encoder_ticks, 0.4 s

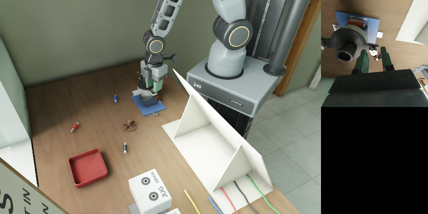R joints 38 19 139 0 21 -34, 293 -183 139, 1 0 -100, 9 100 0, 32. Torso joints 575. Base. Camera 904 331 722, -59 -47 -66, -62 78 1
2483,2264,3631,2053,2290,1664,32,575,0,0,2048

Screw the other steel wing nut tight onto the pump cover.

2483,2264,3631,2053,2290,1664,1,575,0,0,2048
